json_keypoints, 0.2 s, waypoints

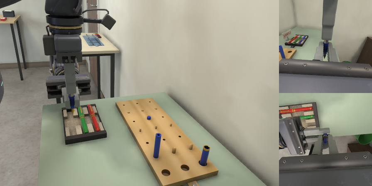R 370 -195 173, 0 0 -100, -1 -100 0, 13. L 370 -196 134, 0 -100 -1, -100 0 0, 10. Base. Camera 347 -657 374, 35 83 -43, 93 -36 6
{"right": {"points": [370.6, -195.2, 292.9, 370.6, -178.2, 172.9, 370.3, -211.6, 172.8]}, "left": {"points": [370.7, -76.5, 134.5, 355.3, -196.4, 133.7, 385.4, -196.5, 133.9]}, "base": [0.0, 0.0, 0.000]}

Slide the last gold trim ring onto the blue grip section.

{"right": {"points": [370.4, -195.0, 294.6, 370.4, -184.5, 174.6, 370.2, -204.9, 174.6]}, "left": {"points": [370.8, -77.0, 135.6, 360.3, -197.0, 135.5, 380.4, -197.0, 135.6]}, "base": [-0.2, -0.2, 0.000]}
